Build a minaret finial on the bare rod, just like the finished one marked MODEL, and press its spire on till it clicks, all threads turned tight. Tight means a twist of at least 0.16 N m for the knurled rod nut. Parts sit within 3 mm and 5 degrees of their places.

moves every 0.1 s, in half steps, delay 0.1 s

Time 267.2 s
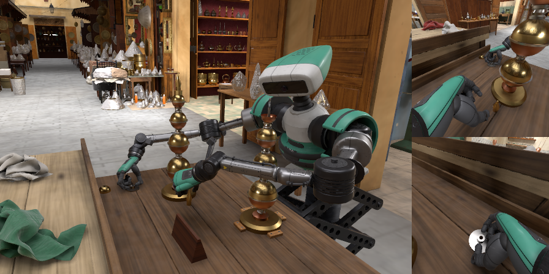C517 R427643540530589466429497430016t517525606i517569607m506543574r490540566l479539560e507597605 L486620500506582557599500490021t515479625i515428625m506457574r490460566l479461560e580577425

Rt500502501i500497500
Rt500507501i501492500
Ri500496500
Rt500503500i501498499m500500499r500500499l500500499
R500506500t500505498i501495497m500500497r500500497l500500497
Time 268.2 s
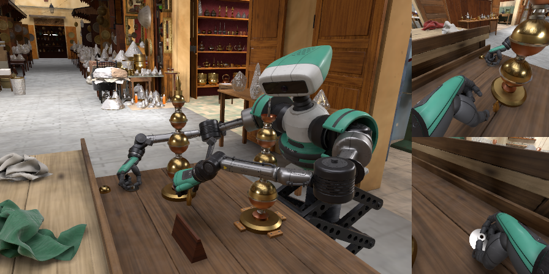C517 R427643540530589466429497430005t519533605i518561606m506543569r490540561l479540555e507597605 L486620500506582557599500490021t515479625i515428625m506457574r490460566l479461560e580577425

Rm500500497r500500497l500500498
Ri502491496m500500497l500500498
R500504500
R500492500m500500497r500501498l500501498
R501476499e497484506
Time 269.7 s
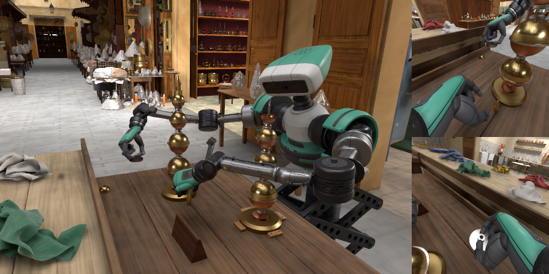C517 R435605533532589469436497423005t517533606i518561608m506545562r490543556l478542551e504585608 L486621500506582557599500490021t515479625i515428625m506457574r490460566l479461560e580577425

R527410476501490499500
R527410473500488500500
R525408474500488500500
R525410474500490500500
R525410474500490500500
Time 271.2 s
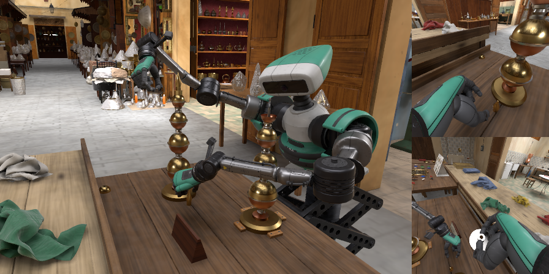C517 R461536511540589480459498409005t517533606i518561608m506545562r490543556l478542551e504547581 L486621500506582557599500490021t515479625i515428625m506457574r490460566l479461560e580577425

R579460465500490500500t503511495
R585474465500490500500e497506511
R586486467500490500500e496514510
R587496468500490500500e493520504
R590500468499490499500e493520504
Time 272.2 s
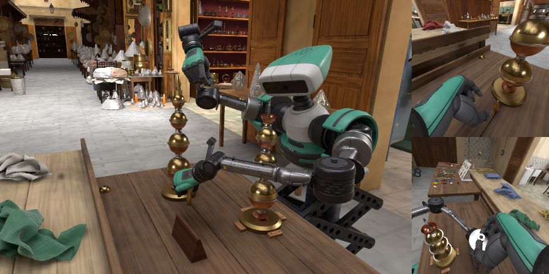C517 R507530494543590489478499402005t519533606i518561608m506545562r490543556l478542551e503550579 L486621500506582557599500490021t515479625i515428625m506457574r490460566l479461560e580577425

R590504468500490500500
R586504469501490499500
R582502471501490499500e507494476
R572502475500492500500e507492479
R562502480499494499500e505494483
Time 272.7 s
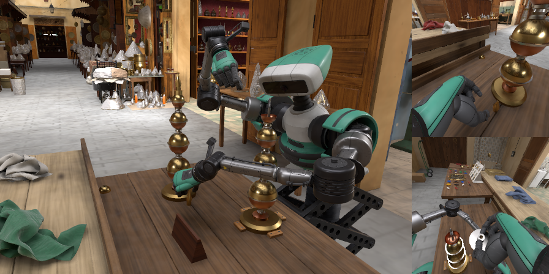C517 R530532486544590493487499401005t519533606i518561608m506545562r490543556l478542551e504551572 L486621500506582557599500490021t515479625i515428625m506457574r490460566l479461560e580577425

R547502484499494499500
R532500490
R517498494
hold
hold
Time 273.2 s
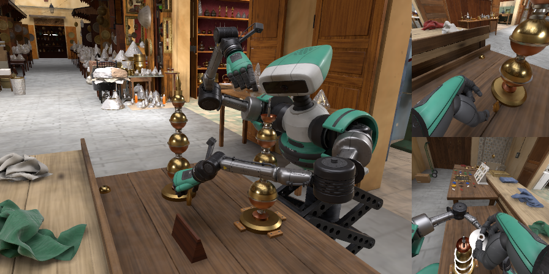C517 R540532483544590494490499401005t519533606i518561608m506545562r490543556l478542551e505550569 L486621500506582557599500490021t515479625i515428625m506457574r490460566l479461560e580577425

hold
R516500501499500499500
R533500498
R547498498496500499500
R549500498496500499500
R537508500497500497500
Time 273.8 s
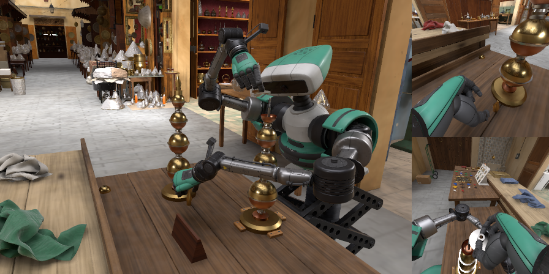C517 R545533482545589493490497401005t519533606i518561608m506545562r490543556l478542551e505550568 L486621500506582557599500490021t515479625i515428625m506457574r490460566l479461560e580577425

R520516500
R507520501
R501524501
R500532500
R500540500
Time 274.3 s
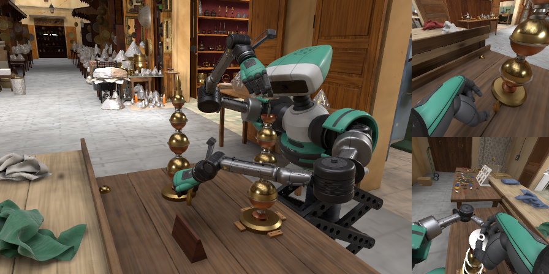C517 R551537482546588492490496401005t519533606i518561608m506545562r490543556l478542551e504553569 L486621500506582557599500490021t515479625i515428625m506457574r490460566l479461560e580577425

R500544500
R500544500
R501536501
R501524501
R500512500
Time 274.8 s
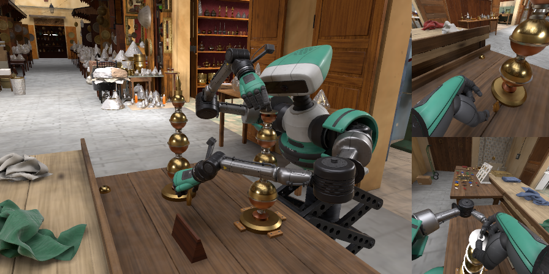C517 R551548482546588492490496401005t519533606i518561608m506545562r490543556l478542551e502560571 L486621500506582557599500490021t515479625i515428625m506457574r490460566l479461560e580577425

hold
hold
Rt501508497i502492496
Rt500503499i500497499
Rt500499500i500501500
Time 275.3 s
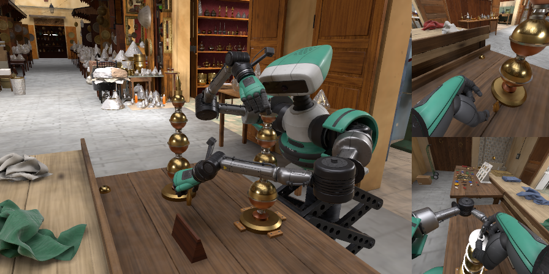C517 R551550482546588492490496401005t519533606i519561608m506545562r490543556l478542551e502561572 L486621500506582557599500490021t515479625i515428625m506457574r490460566l479461560e580577425

R497496500t500498500
R484490502t500498500i500502500e500490506
R468482505t500497500i499502500
R449476506t499494500i499506500m500500502r500499501l500499501
R438474509m500499506r500499502
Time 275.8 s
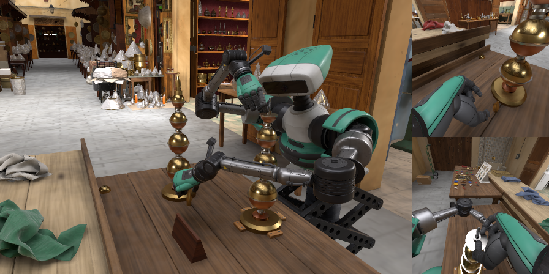C517 R547548482546588492490496401008t519530606i518563608m506545562r490543556l478542551e502560573 L486621500506582557599500490021t515479625i515428625m506457574r490460566l479461560e580577425

R427476515500508500500t499497500m500499508r500498506l501498505
R418480521500516500500t499499500m500499507r500499504l501499504
R407484526501524501500m500500506l501498504
R401486529501530501500r500498503l500500504
R397486531501534501500r500498503
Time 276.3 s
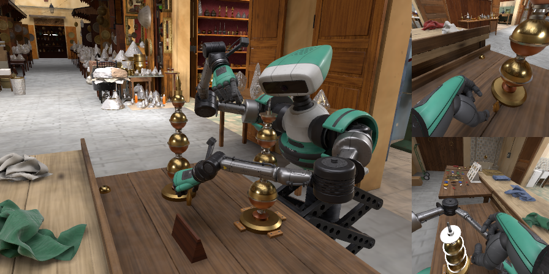C517 R526542486545588487480496402015t517525606i517568608m506543572r490541561l479539556e501559578 L486621500506582557599500490021t515479625i515428625m506457574r490460566l479461560e580577425

R397486531501534501500r500499503l500500502e500488542
R396486532501534501500l501500501e502484538
R397488531501534501500r500501501
R397488531501534501500r500501501
R397486531501534501500r500501501
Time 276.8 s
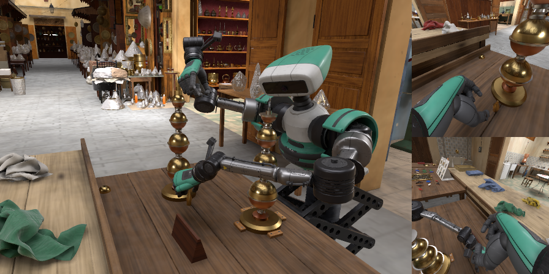C517 R495538495538589474448497415016t517525606i517568608m506544574r490539565l479539559e501556589 L486621500506582557599500490021t515479625i515428625m506457574r490460566l479461560e580577425

R398486532500536500500
R400488531500536500500
R398490529501534501500
R397496531503534500500
R400510533503534500500e504484504
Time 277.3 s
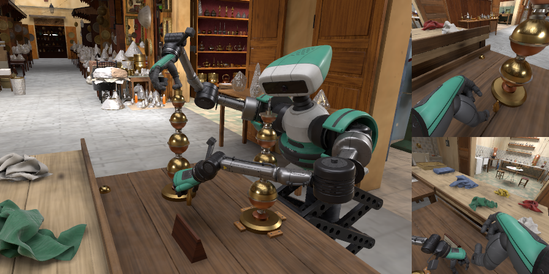C517 R470535502529589464426498433016t517525606i517568608m506544574r490540566l479539559e502552590 L486621500506582557599500490021t515479625i515428625m506457574r490460566l479461560e580577425

R404526535501534501500
R411542536500536503500
R418558535501536501500
R431574533501534501500
R442584533501534501500
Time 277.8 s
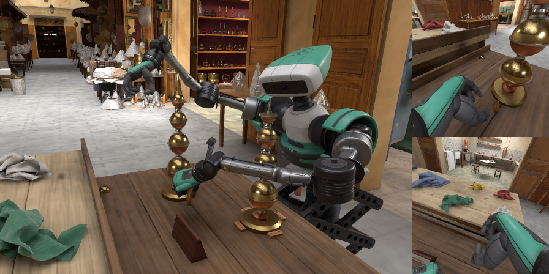C517 R444543511517589458408499460016t517525606i517568608m506544574r490540566l479539559e502553593 L486621500506582557599500490021t515479625i515428625m506457574r490460566l479461560e580577425

R454592533501534501500
R461594531503536500500
R462596530503536500500e505536535
R462596530501534501500e505532530
R462596530501534501500e503532523
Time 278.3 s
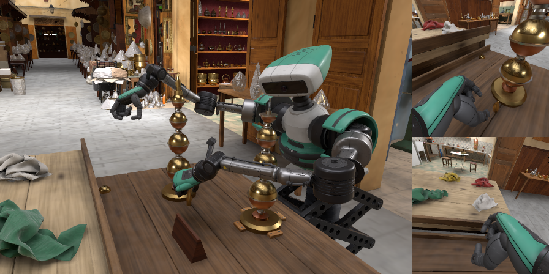C517 R430568520503590456400499491016t517525606i517568608m506544574r490540566l479539559e502564603 L486621500506582557599500490021t515479625i515428625m506457574r490460566l479461560e580577425

R462598530501534499500e503532514
R461598529501534499500
R462594530501534501500
R462596530501534501500
R461596531503534500500
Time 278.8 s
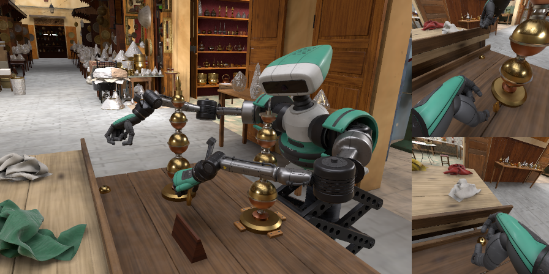C517 R419594527489590458403499522016t517525606i517568608m506544574r490540566l479539559e502573606 L486621500506582557599500490021t515479625i515428625m506457574r490460566l479461560e580577425

R461596529503534500500
R462594530501534501500e496524476
R465592527501532501500
R466582526501530501500
R475566520500524500500
